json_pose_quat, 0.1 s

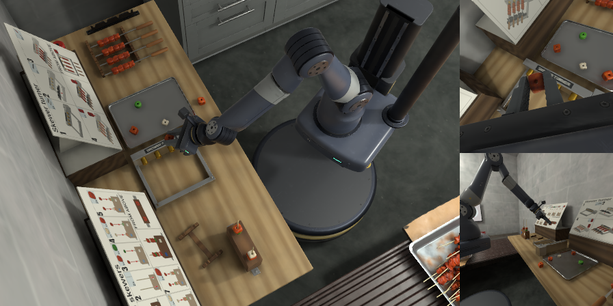R 499 -352 212, 28 -69 -67, -92 -38 0, 24. Base. Camera 904 178 1621, -31 -23 -92, -62 78 2
{"arm": {"position": [0.499, -0.352, 0.212], "rotation": [0.227, 0.759, -0.507, 0.338], "gripper": 0.024}, "base": [0.000, 0.000, 0.000]}

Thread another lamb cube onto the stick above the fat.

{"arm": {"position": [0.504, -0.298, 0.228], "rotation": [0.206, 0.789, -0.460, 0.351], "gripper": 0.017}}
